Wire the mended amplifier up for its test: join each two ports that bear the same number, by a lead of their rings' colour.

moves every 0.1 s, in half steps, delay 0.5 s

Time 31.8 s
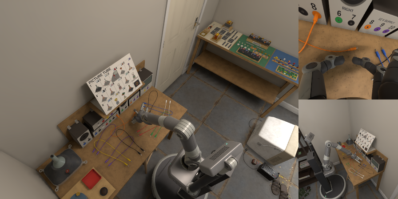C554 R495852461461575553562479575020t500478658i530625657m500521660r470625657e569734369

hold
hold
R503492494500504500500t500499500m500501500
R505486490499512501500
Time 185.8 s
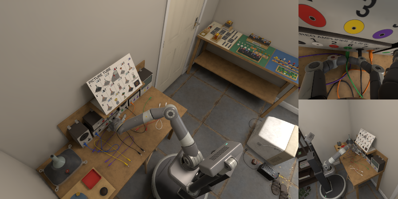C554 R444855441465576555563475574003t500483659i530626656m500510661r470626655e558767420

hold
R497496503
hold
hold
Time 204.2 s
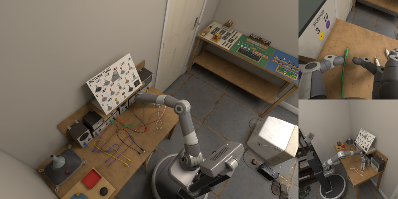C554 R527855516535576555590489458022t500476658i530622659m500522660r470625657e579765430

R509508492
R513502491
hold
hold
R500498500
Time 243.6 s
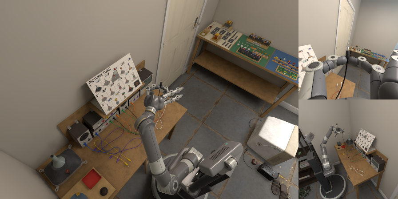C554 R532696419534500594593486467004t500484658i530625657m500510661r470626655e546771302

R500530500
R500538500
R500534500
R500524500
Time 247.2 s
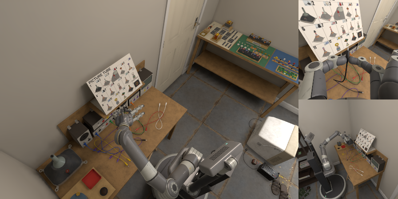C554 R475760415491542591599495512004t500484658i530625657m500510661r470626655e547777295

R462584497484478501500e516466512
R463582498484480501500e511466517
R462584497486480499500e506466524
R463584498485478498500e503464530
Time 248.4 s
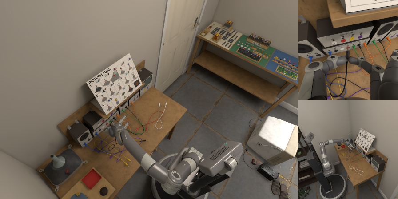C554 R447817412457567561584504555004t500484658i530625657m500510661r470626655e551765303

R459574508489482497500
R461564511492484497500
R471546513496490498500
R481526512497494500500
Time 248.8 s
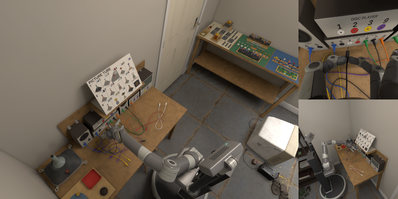C554 R439834412451573548575507565004t500484658i530625657m500510661r470626655e546758317

R491510508
hold
hold
hold
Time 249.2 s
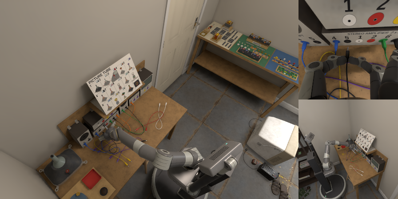C554 R430851413448578536566509574004t500484658i530625657m500510661r470626655e538759332

R500500500
hold
hold
R497498503
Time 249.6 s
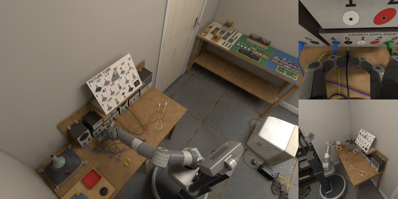C554 R428855414448578534564510576004t500484658i530625657m500510661r470627655e535760336

R494498505
R493500510
R493500510
R491498508
R493498507
R493500507
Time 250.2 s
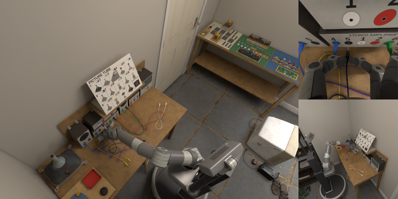C554 R427854414447578534564510576004t500484658i530625657m500510661r470627655e535760336

R494500505
hold
hold
R495498507
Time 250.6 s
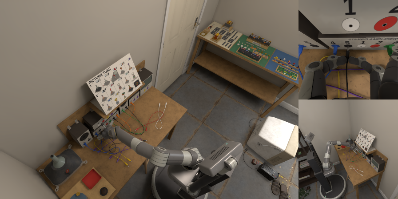C554 R425854416448578534565510576004t500483658i530625657m500510661r470627655e534762337

R492498512
R492500515
R494500514
hold
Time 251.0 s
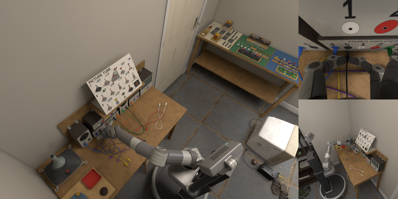C554 R424854417448578534565510576004t500484658i530625657m500510661r470627655e533762338

hold
hold
R495500510
R494500511
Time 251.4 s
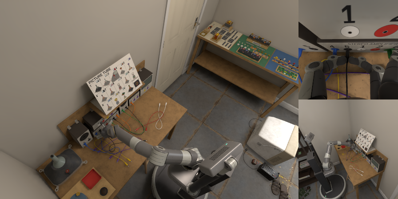C554 R423854418448578534564511576004t500484658i530625657m500511661r470627655e532763339

R492500512
hold
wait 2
Rt500503498m500484489r500498502
R498498507t500491500m500513499
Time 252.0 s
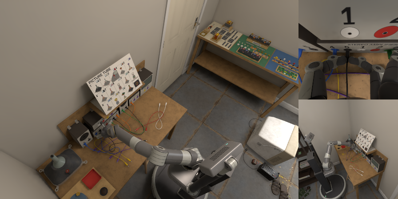C554 R423854418447578534564511576004t500484658i530625657m500511661r470627655e532763339

R498500504t500490500m500516499r500498502
R500498500t500490499m500519500r500498501
R506494495t500497500m500506501r500499500
R512488492m500499501r500501499
R523476484t500502500i500499500m500496501
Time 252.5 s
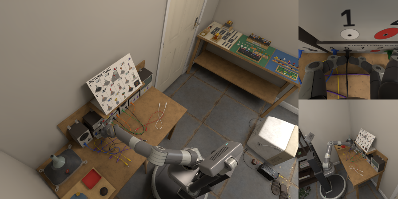C554 R423854419448578534564511576004t500483658i530625657m500510661r470626655e531764339

R532466479
R536460475i500501499
R535462476i500505496
R526472481i500505496
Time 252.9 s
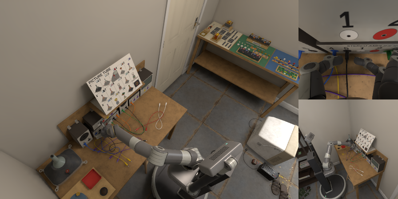C554 R423854419448578534565510575028t500474658i530625657m500526659r470623658e532763339

R516482491
R507492496
hold
hold
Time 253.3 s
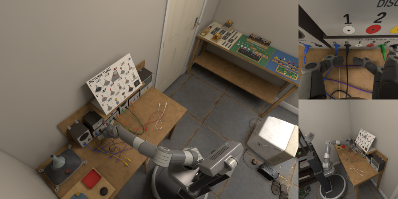C554 R429847414447578534564511576023t500476657i530620661m500522660r470625657e539757335

hold
R506490492t500505500i500501499m500495500
R515482475501500499500
R528488442506500492500m500495500
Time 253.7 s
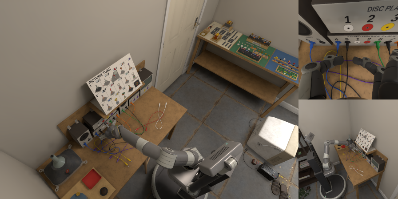C554 R433842412447578534564510576023t500476658i530624658m500522660r470625657e543753332

R536502412508500488500t500503500m500495500
R541512391508500482500t500503500
R543516387509500478500t500503500
R543516382511500476500t500500499m500497498r500499501
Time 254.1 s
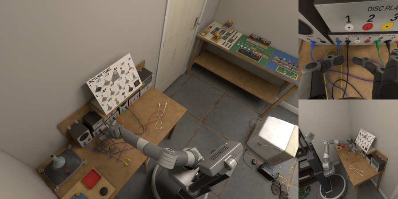C554 R434841410448578534565510576019t500478658i530623658m500520660r470625657e544753332

R543514382511500476500t500504497i500499501m500491495r500495504
R542516389508500479500t500501499i500502498m500498499r500499500
R538520403507502480500t500504499i500499500m500495498r500496503
R525526436505502485500t500500502i500503497m500505503r500503497
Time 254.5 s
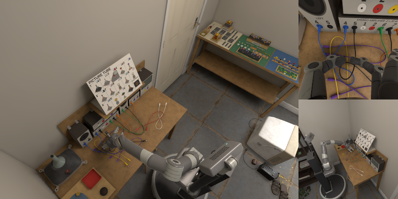C554 R443842391456581538565500576009t500482658i530623659m500514660r470625657e552754316

R511528468i500505496
R503518489i500505496
Ri500504497
R500500500
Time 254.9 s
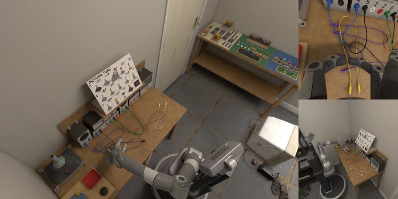C554 R453845366468584544563484576002t500484656i530622659m500509657r470622659e561763296

hold
R500500500
hold
hold
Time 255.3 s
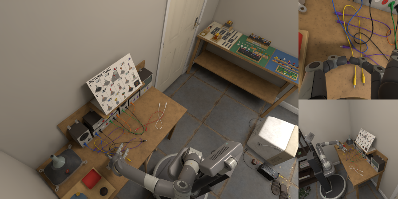C554 R456850360473585546563480575006t500484658i530624657m500513660r470624657e563768290

R498506504
R498514510
R496528520
R495540527
R495546527
R496546520
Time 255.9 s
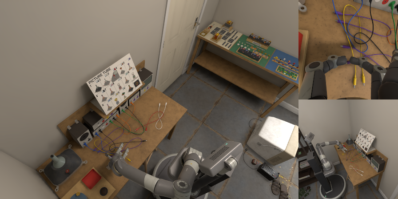C554 R456850359473585546563480575006t500484658i530625657m500513660r470624657e563768290

R498536510500500500500
R501522504
R505508506
R511504512
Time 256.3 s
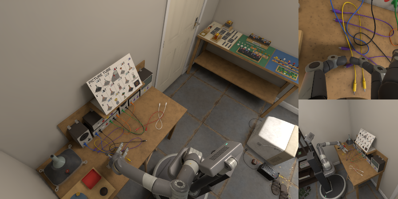C554 R455856363473585546563480575006t500484658i530625657m500513660r470624657e559769291

R520504522
R528502534
R532502538
R531502537
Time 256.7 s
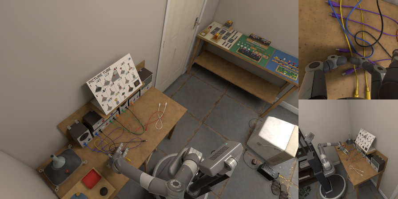C554 R454863366473585546563479575006t500484658i530625657m500513660r470624657e556772292

R523502528
R515502519t500500501
hold
R504502504
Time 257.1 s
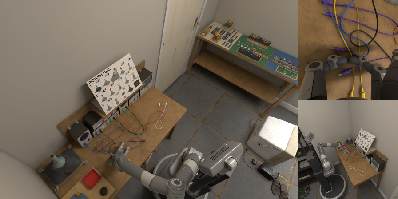C554 R458863371473585545563480575006t500484657i530625657m500513660r470624657e557769293

Rm500501501
hold
hold
Rt500498501m500502501
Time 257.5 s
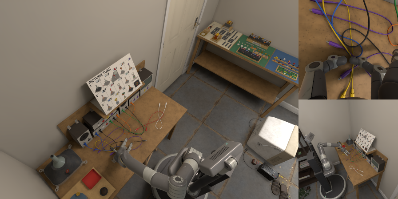C554 R462863376473585545563480575005t500484657i530625657m500513660r470624657e558765296

R501496501t500491501m500510501
R501486501t500489501m500511501
R501468501m500511500
R500454500t500498500m500503500
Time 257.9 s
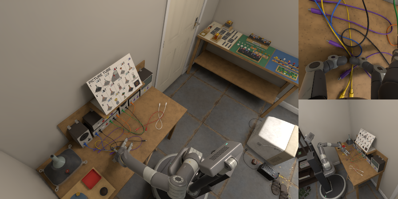C554 R463863377473585545563480575005t500485658i530625657m500513660r470624657e558765296

R500448500m500498499
R500452500
R500464500t500501500
R500478500m500499500
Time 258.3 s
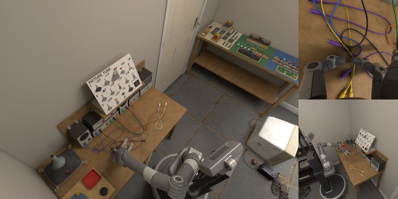C554 R463862377473585546563480575018t500479658i530625657m500520661r470624657e558765296

R500490503
hold
R500500500
hold
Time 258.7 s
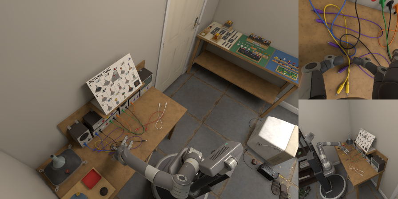C554 R463852377473585546563480575022t500476658i530625657m500522660r470624657e562761297

hold
hold
R500488500500496500500t500499499m500501500
R503476500500488500500
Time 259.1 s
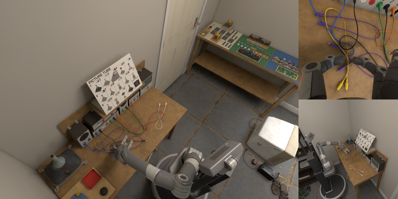C554 R463849377473585546563480575021t500476658i530625657m500521660r470624657e563761297

R508476503500474503500t500499500
R514482503498458504500e550428557
R517488504498448504500e553420576
R517496504498442504500e550422596
R517502504497442506500e545428614
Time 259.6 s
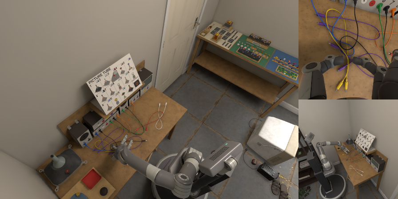C554 R463847377472585545561479577022t500476658i530625657m500521660r470624657e563760298

R518502505496446504500e540436626
R518502505497452503500e533452622
R514502503497456503500e525468602
R513500502497460503500e518482579
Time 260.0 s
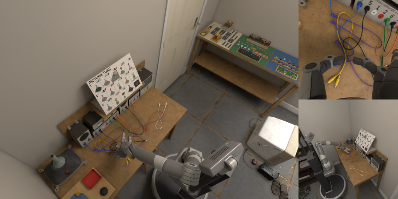C554 R465844377457584532532481593023t500476658i530625657m500522660r470624657e573746309

R513498502496460504500e512488560
R514500501494460503500
R514500503497462503500
R514500503497456503500
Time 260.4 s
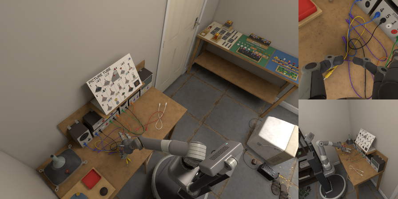C554 R469844378446583511494483598023t500476658i530625657m500522660r470624657e581732335

R515502502494450503500
R515506502494448503500
R514510498494448503500
R509516495494458503500
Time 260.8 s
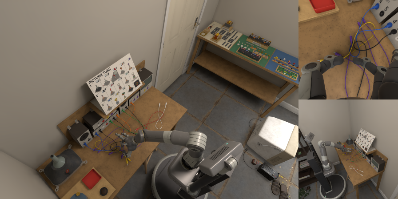C554 R471844377443582492465486593023t500475658i530625657m500522660r470624657e583729349

R500522494496476501500
R497520494499488499500
R499510499499496499500
hold
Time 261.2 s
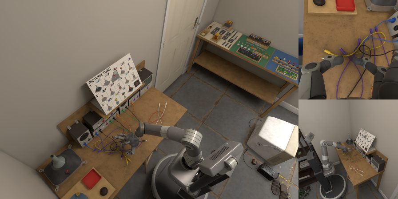C554 R475845377449580469434487574023t500475658i530625657m500522660r470624657e577731353

hold
R501500499
hold
hold
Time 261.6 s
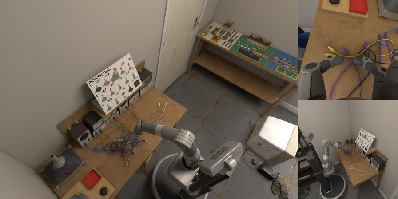C554 R475849376454579459423488562023t500475658i530625657m500522660r470624657e568734354

R499504499500498500500
R496508498500494500500
R493516498500490500500
R492524497500488500500
R490530495500484500500
R489532497500482500500
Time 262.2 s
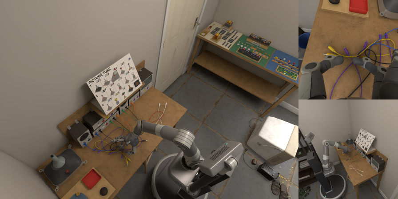C554 R475849376454579458423488562023t500475658i530625657m500522660r470624657e567734354

R489534497500486500500
R492534494500490500500
R493530490
R492524486
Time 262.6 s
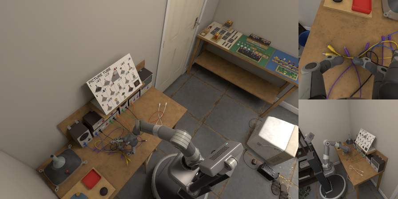C554 R474852375457579455419488557023t500475658i530625657m500522660r470624657e562737354

R490514480
R488508478r500500501
R494508484
R498510491
